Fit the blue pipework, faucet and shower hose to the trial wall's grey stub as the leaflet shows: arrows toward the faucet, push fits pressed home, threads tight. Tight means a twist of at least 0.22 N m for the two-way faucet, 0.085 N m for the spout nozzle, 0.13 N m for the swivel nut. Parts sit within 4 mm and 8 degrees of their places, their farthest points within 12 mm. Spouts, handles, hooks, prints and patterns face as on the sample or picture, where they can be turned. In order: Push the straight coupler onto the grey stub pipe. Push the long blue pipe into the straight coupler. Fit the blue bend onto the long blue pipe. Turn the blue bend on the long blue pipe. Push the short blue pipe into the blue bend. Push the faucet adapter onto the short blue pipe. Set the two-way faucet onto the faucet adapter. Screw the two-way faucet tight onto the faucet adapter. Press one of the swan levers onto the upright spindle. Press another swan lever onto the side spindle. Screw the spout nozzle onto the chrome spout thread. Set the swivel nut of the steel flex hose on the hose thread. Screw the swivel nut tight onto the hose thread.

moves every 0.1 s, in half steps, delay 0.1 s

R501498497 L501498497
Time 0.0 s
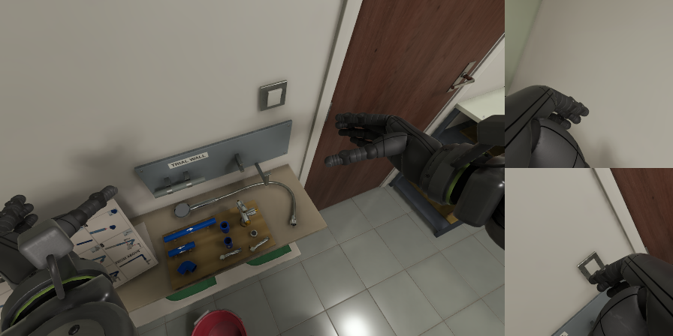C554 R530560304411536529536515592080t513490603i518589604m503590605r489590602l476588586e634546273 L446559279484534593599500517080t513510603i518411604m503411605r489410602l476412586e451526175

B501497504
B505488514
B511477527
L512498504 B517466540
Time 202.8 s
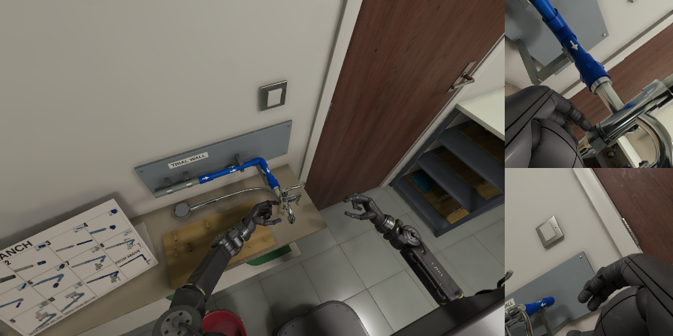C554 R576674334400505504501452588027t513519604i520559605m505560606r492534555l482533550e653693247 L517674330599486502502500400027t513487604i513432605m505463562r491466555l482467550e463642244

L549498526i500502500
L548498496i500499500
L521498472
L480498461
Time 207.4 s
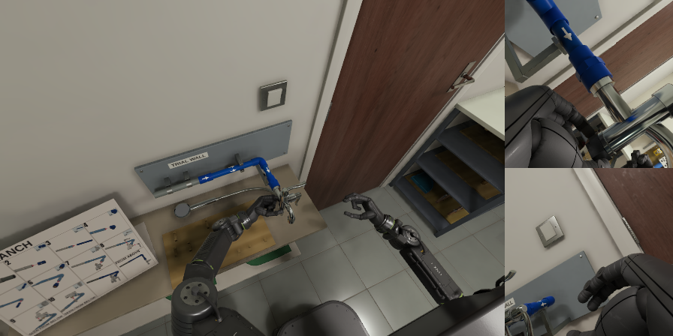C554 R576674334400505504501452588027t513519604i520559605m505560606r492534555l482533550e653693247 L521674334598486485485500401013t513478604i513441605m505464562r492467555l482467550e469640258

Lt501492498i501509498m500500498r500500498
Lt501491498i501509498m500500498r500500498l500500498
Lt501489497i501511497m500500498
Lt501488497i501512497r500499498l500499499
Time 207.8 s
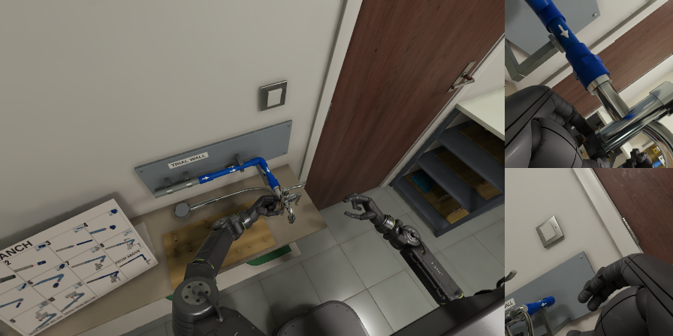C554 R576674334400505504501452588027t513519604i520559605m505560606r492534555l482533550e653693247 L521674334598486484484500401010t513476604i513443605m505464560r492466553l482467548e469640258

L502498499t501487497i502513497
Lt501486496i502514496m500500499
L504498499500494500500t501484495i502515495l500500499
L503498497500484500500t501483495i502516495m500500499r500500499
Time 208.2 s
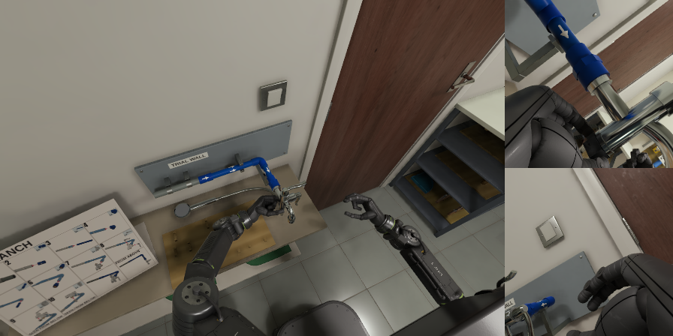C554 R576674334400505504501452588027t513519604i520559605m505560606r492534555l482533550e653693247 L521674334598486484484500401009t513476604i513444605m506464558r492465552l482466547e469640258

L501498493500470500500t502482494i503517494
L501498493500460500500t502480493i503518494m500499499
L503498492500456500500
L503498492500456500500t502479492i502520492m500500499l501500499
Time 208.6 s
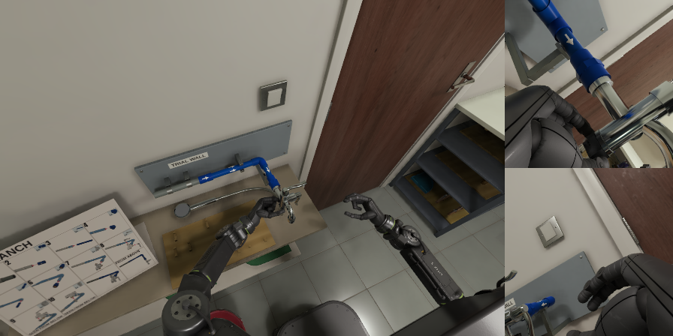C554 R576674334400505504501452588027t513519604i520559605m505560606r492534555l482533550e653693247 L521674334599486502502500400009t513476604i513444605m506463557r492466551l482466546e466641252

L501500493500464500500t502478492i503522492m500500499r500499499
L502500495t503477491i504523491
hold
Lt503476490i505525489m500500499r500500499l500499499
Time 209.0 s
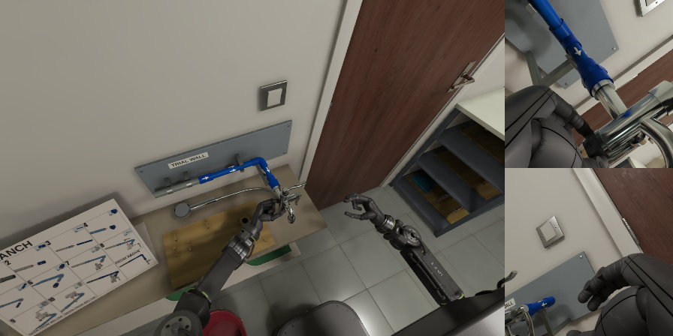C554 R576674334400505504501452588027t513519604i520559605m505560606r492534555l482533550e653693247 L521674334597486521521500402009t513475604i512444605m506463556r492465550l482466545e463645243

L502498499500498500500t503475490i505526489
Lt503474489i505527488
Lt503473488i505528487
Lt503472487i505529486m500500499
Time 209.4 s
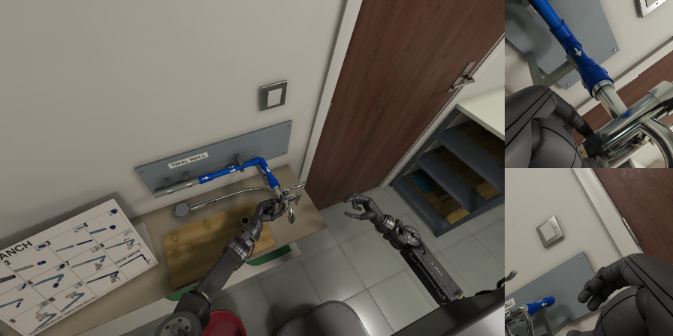C554 R576674334400505504501452588027t513519604i520559605m505560606r492534555l482533550e653693248 L521674334597486521522500402009t513475604i513444605m506463555r492465549l482465544e463645242

L502498499500498500500t504471487i505530486r500499499
L502498499500492500500t503470486i504531485
L502498499500486500500t504469485i505532484l500500499
L503500497500484500500
L503498497500484500500t504467483i505533482m500499499
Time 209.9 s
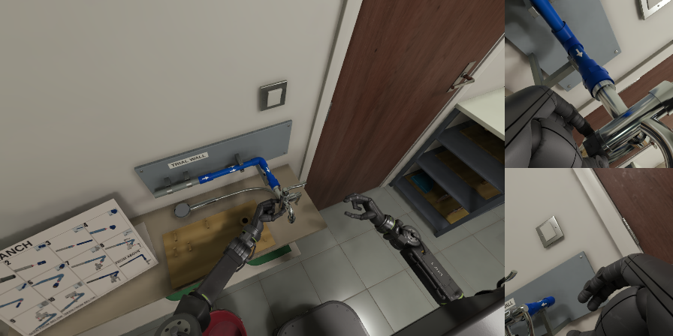C554 R576674334400505504501452588027t513519604i520559605m505560606r492534555l482533550e653693248 L521674334596486525525500403008t513475604i513444605m506463554r492464548l482465544e463646241

hold
Lt504465482i506535481r499500499
hold
hold
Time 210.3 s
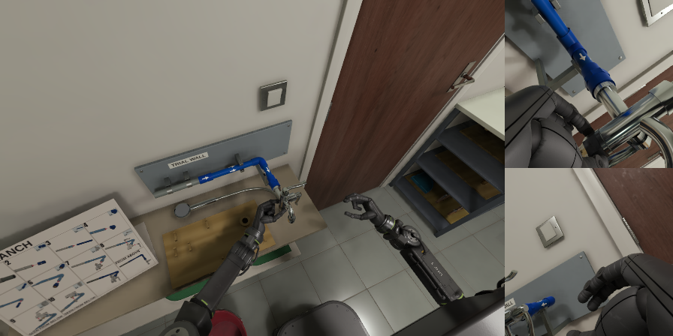C554 R576674334400505504501452588027t513519604i520559605m505560606r492534555l482533550e653693248 L521674334594486531532500405009t513474604i514444605m506462553r492464548l482465543e463648238

L495498498501502502500
L489498494499502503500
L486498491499504503500
L483500490498504505500
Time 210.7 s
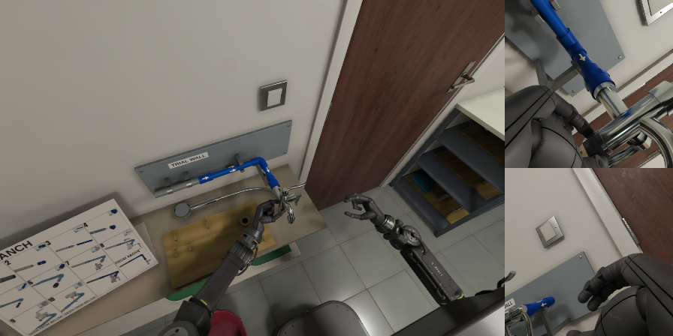C554 R576674334400505504501452588027t513519604i520559605m505560606r492534555l482533550e653693248 L521674333595487530530500405009t512475604i513444605m506462553r491464548l482465543e463647238

hold
hold
Lt505465482i506536480m500500499l500499499
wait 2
L499500503
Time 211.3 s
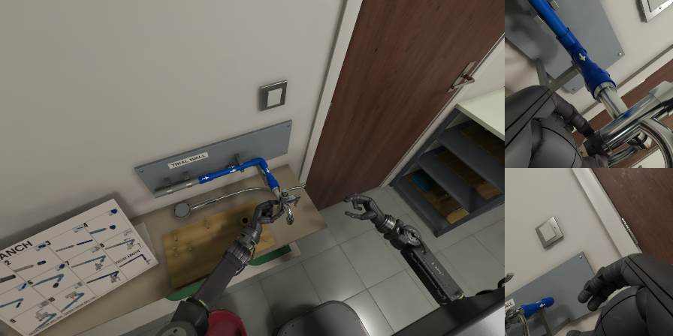C554 R576674334400505504501452588027t513519604i520559605m505560606r492534555l482533550e653693248 L520674333595489528528499404009t512474604i513444605m506462553r491464547l481465543e462645238

L507498506t503473488i504529487
L507498506t501490497i501510497
L506500504t500501500i500499500
Lt500501500i500498500
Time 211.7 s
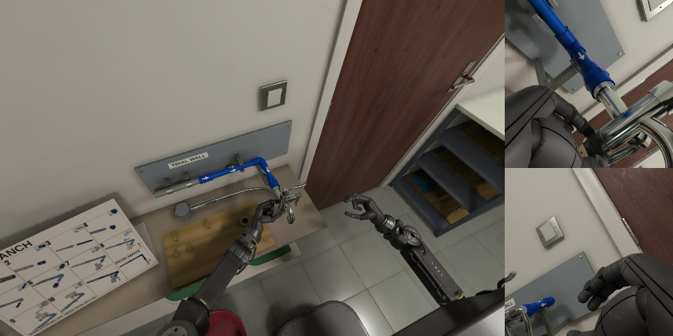C554 R576674334400505504501452588027t513519604i520559605m505560606r492534555l482533550e653693248 L521674333595489528528499404009t512475604i514444605m506462553r491464547l481464542e462646238

Lt500501500i500498500
L502498499t500501500i500498500
Lt500506500i500495500m500500502r500501501l500501501
Lt500509500i500494500m500501505r500501504l500502502
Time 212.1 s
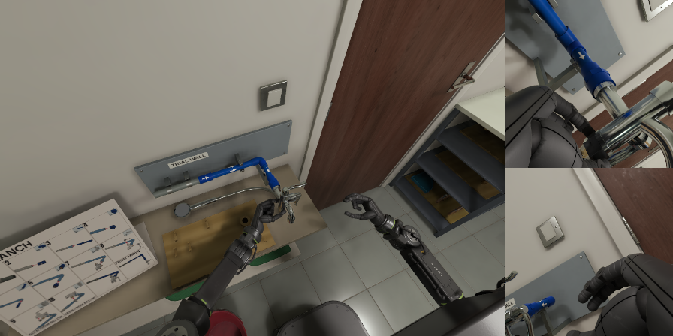C554 R576674334400505504501452588027t513519604i520559605m505560606r492534555l482533550e653693248 L521674334595489529529499404014t513478604i513441605m506462553r491464547l481464543e462646239

Li499497500r500501503l501502505
Lt500503500m500500505r501502504l501501503
L497500497m500500505r500501504
L490500496r500500504l501501502
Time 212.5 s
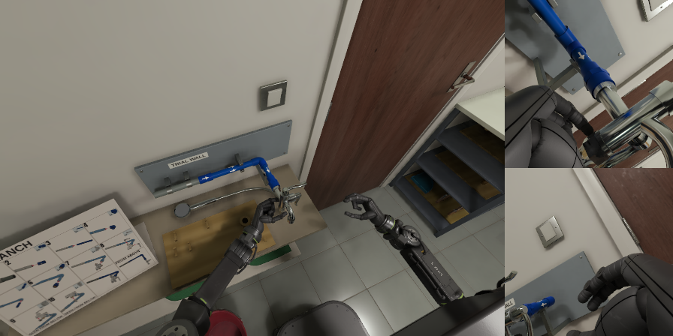C554 R576674334400505504501452588027t513519604i520559605m505560606r492534555l482533550e653693247 L521674334595489529529499404023t512486604i513437605m506463559r492466552l482467547e462646239

L479502491
L471502486t500502500i500497500m500500501l500501502
L466502475501496502500t500508500i500491500r500500501
L463500461500490504500t500511500i500488500l500500501
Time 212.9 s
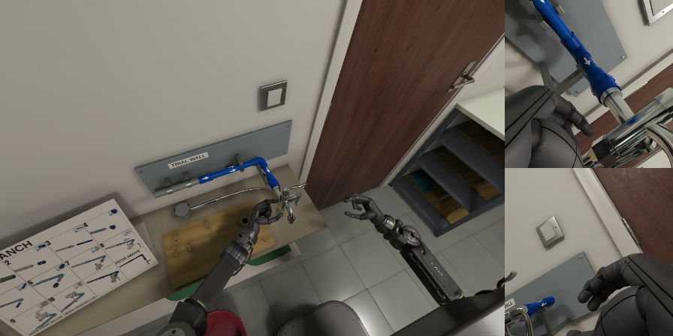C554 R576674334400505504501452588027t513519604i520559605m505560606r492534555l482533550e653693247 L517675332595489529529499404025t513486604i512435605m506463562r491466555l482468549e462645237

L465496439499480509500
L466492421499472513500
L467490408500466515500l500499501
L468490405499464518500
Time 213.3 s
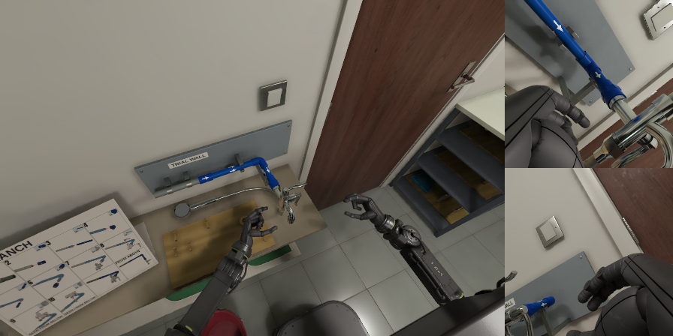C554 R576674334400505504501452588027t513519604i520559605m505560606r492534555l482533550e653693247 L510674322591495541541501409040t512496604i512425605m506463562r492466556l482468549e459643225

L469492402499464518500
L470492404499464518500
L471492406500466517500
L474492413500468515500
